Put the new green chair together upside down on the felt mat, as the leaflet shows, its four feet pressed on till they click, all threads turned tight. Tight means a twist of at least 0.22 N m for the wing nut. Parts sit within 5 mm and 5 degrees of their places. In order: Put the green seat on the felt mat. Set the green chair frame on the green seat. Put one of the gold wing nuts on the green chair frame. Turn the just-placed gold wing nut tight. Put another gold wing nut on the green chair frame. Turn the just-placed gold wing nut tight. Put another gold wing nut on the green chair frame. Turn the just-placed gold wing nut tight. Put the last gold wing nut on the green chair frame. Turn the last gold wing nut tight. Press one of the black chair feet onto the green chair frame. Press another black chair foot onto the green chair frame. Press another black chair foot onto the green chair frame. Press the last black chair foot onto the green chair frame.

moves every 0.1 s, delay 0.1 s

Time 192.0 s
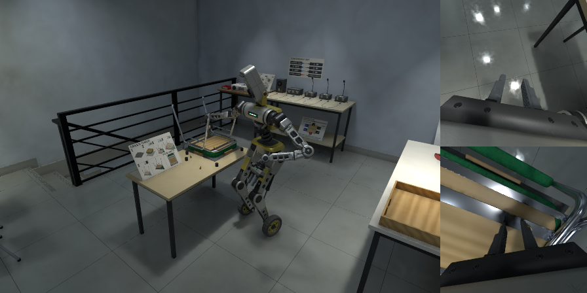C524 R471759906501600500503500600029e529688867 L555757662453585477456500590034e652696669

R503500515500494501500
R510500511501494500500
R516500505501495500500
R519500502500495500500
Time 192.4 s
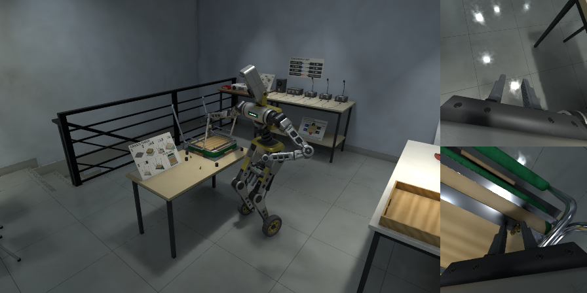C524 R473759910499600500495500600030e528687867 L555757662453585477456500590034e652696669

R519501500500495499500
R514501495500495499500
R509500490500495500500
R505500487500495500500
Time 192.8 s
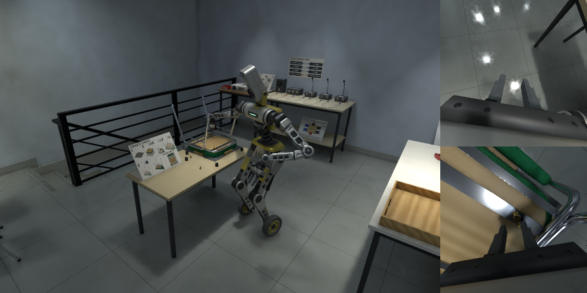C524 R480759910500600500487500599030e536688869 L555757662453585477456500590034e652696669

R500500485500495500500
R493500488499495499500
R487500493499494499500
R484500496500494500500
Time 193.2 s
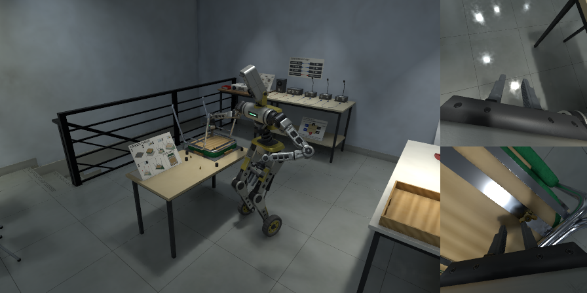C524 R479760905501600500479500598030e540688869 L555757662453585477456500590034e652696669

R483500497500494501500e486502497
R486500503500495501500
R491500509499495500500
R496500513500494500500
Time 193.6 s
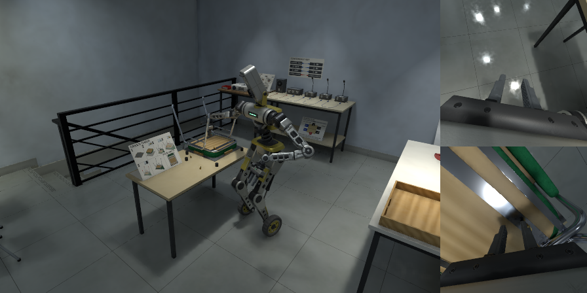C524 R473760905501600500471500596029e534688868 L555757662453585477456500590034e652696669

R499500515501494501500
R505500514501495501500
R513500510501495500500
R517500508501494500500
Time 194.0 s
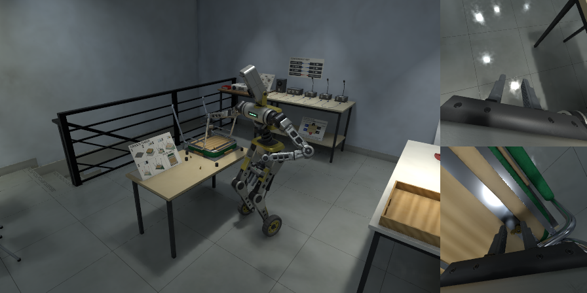C524 R474760910499600500463500593030e530686868 L555757662453585477456500590034e652696669

R519501507500495499500
R516501500500495499500
R511500493500495500500
R508500489500495500500
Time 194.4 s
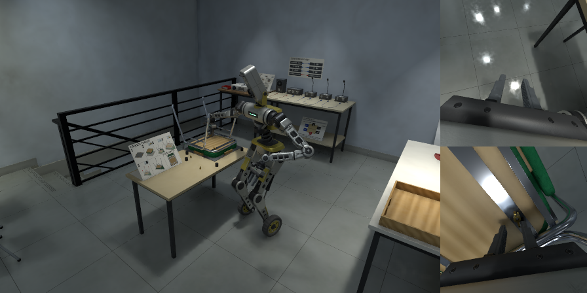C524 R481760911500600500455500589030e536686870 L555757662453585477456500590034e652696669

R505500486500495500500
R497500487499495500500
R490500490499495500500
R486500491500494500500
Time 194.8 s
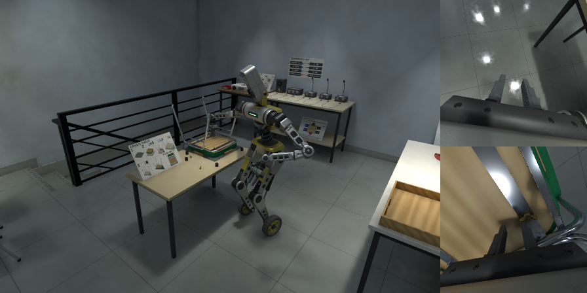C524 R481760906500600500449500586030e541687870 L555757662453585477456500590034e652696669

R485500492499494500500
R486500498499494501500
R488500506500494501500
R491500511500494500500
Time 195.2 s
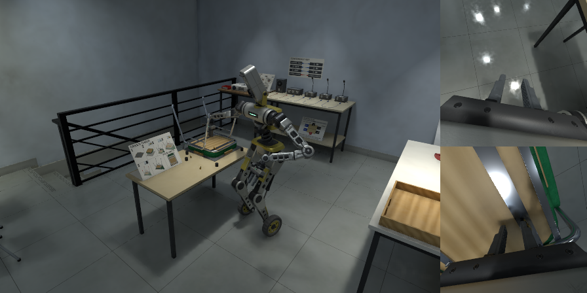C524 R476760905500600500441500581029e537686870 L555757662453585477456500590034e652696669

R493499513500495501500
R495499510501497501500
hold
hold
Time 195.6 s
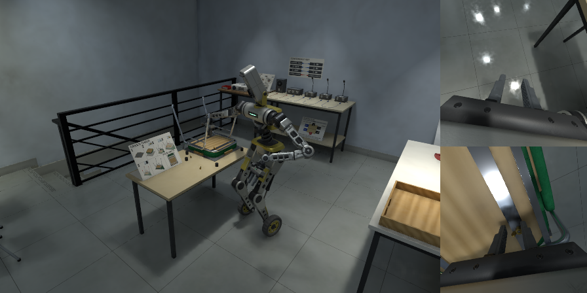C524 R474760908500600500437500577030e531685869 L555757662453585477456500590034e652696669

hold
R505501506500498500500
R509501510500496500500
R506504510500497500500
R502507507
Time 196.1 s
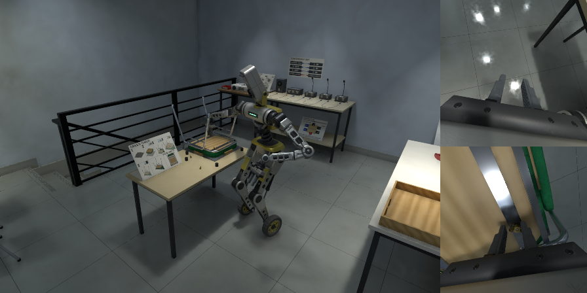C524 R475760910500600500434500575030e531685869 L555757662453585477456500590034e652696669

R498505504
hold
hold
hold
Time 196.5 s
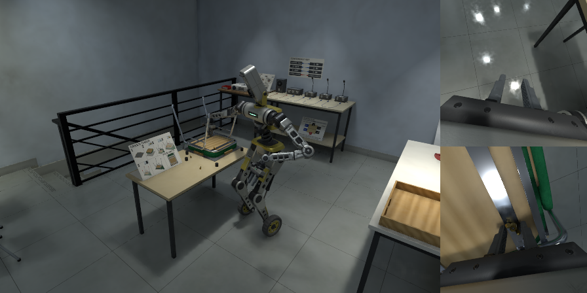C524 R475762913500600499434500575030e528685868 L555757662453585477456500590034e652696669

R500500500501500500470
hold
R501500500500500500500
R500500500
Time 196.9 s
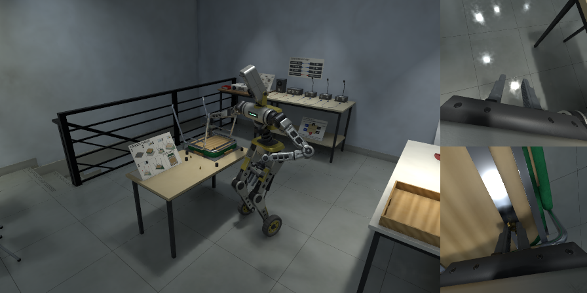C524 R475762912500600500434500575013e528685869 L555757662453585477456500590034e652696669

R500500500500512500500
R500500500500534500500e499505497
R500500500500549500500
R500500500500553500500
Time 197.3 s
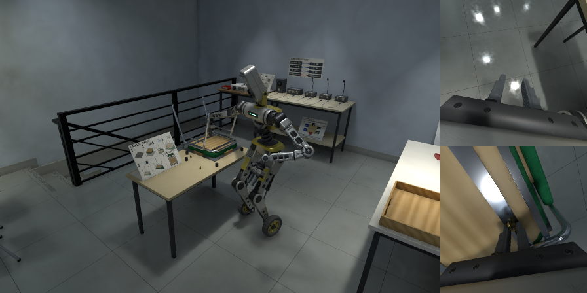C524 R475762912500600500454500589013e528686868 L555757662453585477456500590034e652696669

R500500500500549500500
R500500500500543500500
R500500500500539500500e499505497
R500500500500538500500
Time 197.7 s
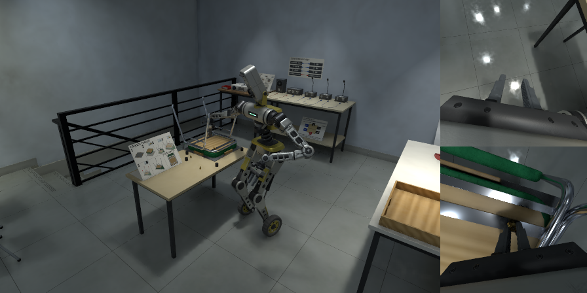C524 R475762912500600500525500597013e528687867 L555757662453585477456500590034e652696669

R500500500500530500500
R500500501500515500500
hold
hold
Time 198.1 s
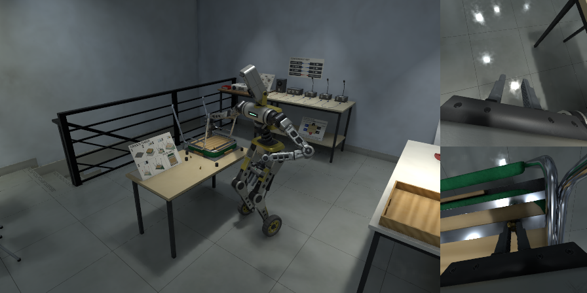C524 R475762912500600500561500579013e528688867 L555757662453585477456500590034e652696669

R500500500500500500500
R500500500500498500521
hold
R500500500500499500500
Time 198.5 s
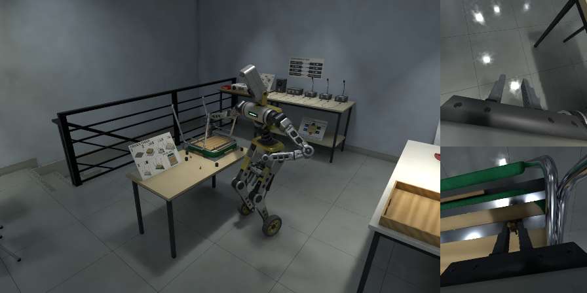C524 R475762912500600500560500580032e528688867 L555757662453585477456500590034e652696669

hold
R500498500
R501488500
R501478497
R503478485498499500500
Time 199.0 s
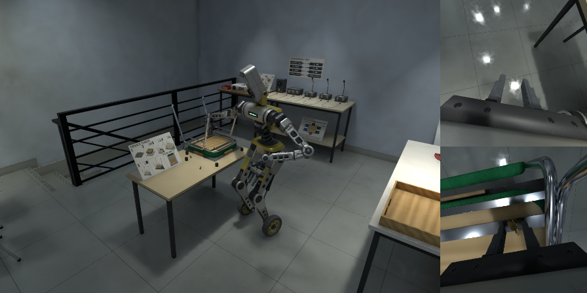C524 R475759912500600500559500580034e529687867 L555757662453585477456500590034e652696669

R507484472497498501500e530507502
R511489459495497502500e536513497
R513493449494496502500e536515494
R514497443493495501500e534515491
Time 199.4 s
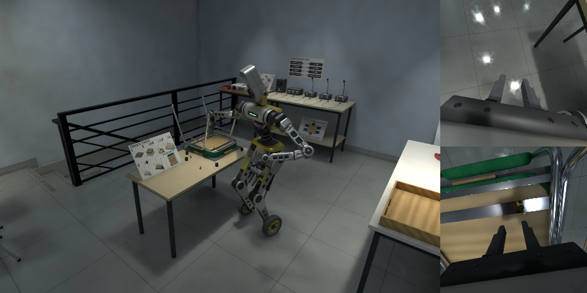C524 R478752901499600496557504582034e542689868 L555757662453585477456500590034e652696669

R515500441492495501500e531515489
R515501440492494502500e528514487
R515501439493493502500e526513485
R515501439493493502500
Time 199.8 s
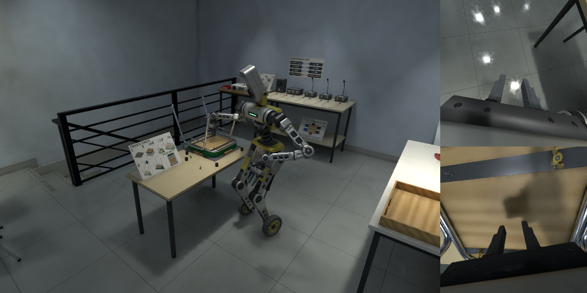C524 R485751876497599486550514585034e556696864 L555757662453585477456500590034e652696669

R514502440493493503500
R514502440493492503500
R514501439493491503500
R514501439493490503500
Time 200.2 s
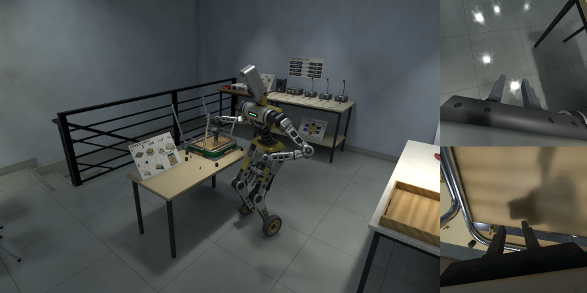C524 R492751849495597477539523589034e567700857 L555757662453585477456500590034e652696669

R514501439493489503500e512511484
R514501440494487503500e509511484
R513501440495486504500
R511501440495484505500
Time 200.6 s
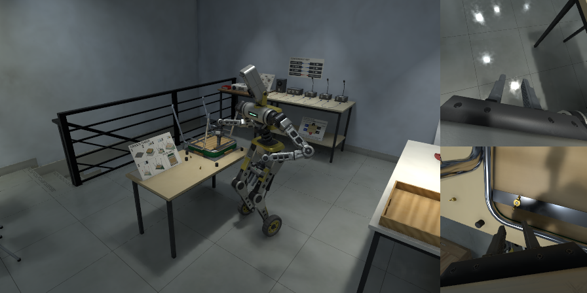C524 R499751823495594467523533592034e572704851 L555757662453585477456500590034e652696669

R510501440496481505500
R507502441497477506500
R502503444498474507500
R495505451501472507500
